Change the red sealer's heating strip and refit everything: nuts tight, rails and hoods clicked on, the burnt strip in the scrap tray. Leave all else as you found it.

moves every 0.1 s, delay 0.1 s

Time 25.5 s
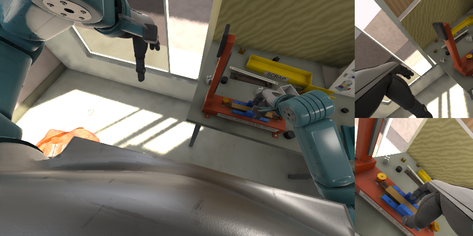C565 R578620311500600500531500595042t515518624i524575626m506576625e602598228 L481566320500600500477500403096t515512623i521394624m504394625e411549313

R500511500t500504500i500494500m500495500
Rt500504500i500494500m500496500
R500507499t500504500i500494500m500496501
Rt500504500i500494500
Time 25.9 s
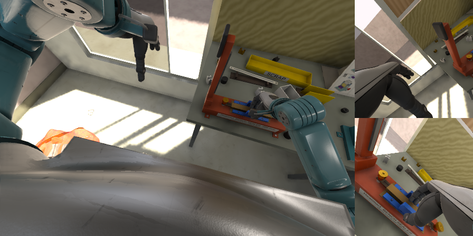C565 R579622312501600502531498595031t515523625i524568626m507571625e601599226 L481566320500600500477500403096t515512623i521394624m504394625e411549314

Rt500505500i500494500m500496500
Rt500505500i500494500m500495500
Rt500505500i500493500m500494500
Rt500505500i500493500
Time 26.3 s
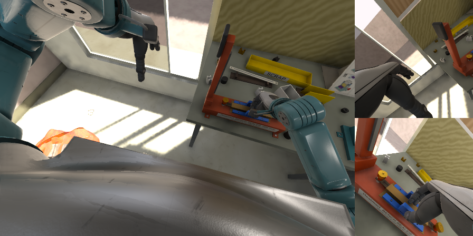C565 R579622312501600503531497595022t516528625i524561626m507570626e601599226 L481566320500600500477500403096t515512623i521394624m504394625e411549314

Rt499500500i499493500
Ri499493499m500494499
Ri499498499m500494500
Rm500495500
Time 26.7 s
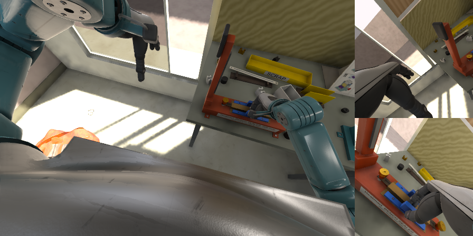C565 R578624312500600501531499595015t515529625i524555626m507563625e601599225 L481566320500600500477500403096t515512623i521394624m504394625e411549313

Rt500499500m500495500
Rm500494500
Rm500495500
Rm500495500
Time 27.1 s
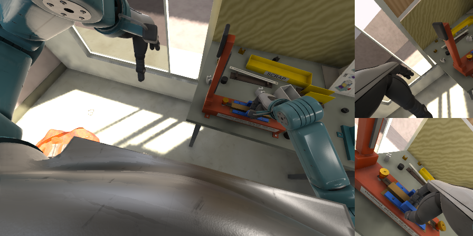C565 R578624312500600500531500595013t515528625i524556626m507556626e601599225 L481566320500600500477500403096t515512623i521394624m504394625e411549313

Rt501508498i499496498m500497498
Rt502520494i498490496m499492495
Rt503529489i497486494m499488492
R500497500t503529488i497484493m498486492
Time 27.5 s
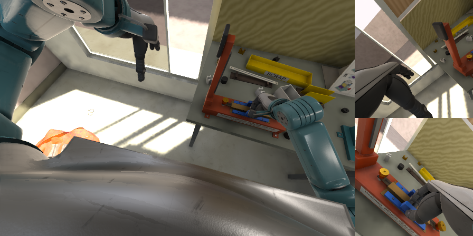C565 R578624312500600500531500595007t515533624i524555625m507555625e601599225 L481566320500600500477500403096t515512623i521394624m504394625e411549313

R500495500
R500493501
R500490501
R500489501t503529488
